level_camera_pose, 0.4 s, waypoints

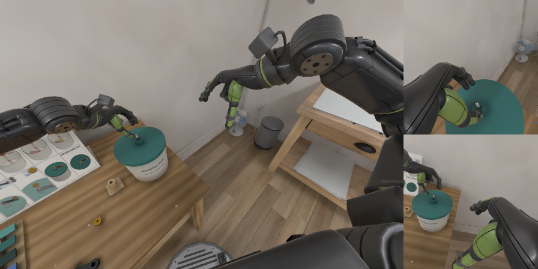R 37 224 312, -38 92 -10, -51 -12 85, 96, tips 15 -12 123, 24 105 124, 6 106 125, -10 40 66, -22 39 59. L -257 359 383, 35 93 16, 18 10 -98, 48, tips 15 -15 124, 24 -79 125, 6 -78 126, -10 -40 66, -22 -40 59. Base. Camera 620, 0 71 70, 100 0 0
R509556328462592490449488585096t500500500i500500500m500500500r500500500l500500500 L436590346535593516518510402048t500500500i500500500m500500500r500500500l500500500 B500500500

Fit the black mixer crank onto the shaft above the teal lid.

Ri499500500 L436587346535593515517509402048m500500499l501501501
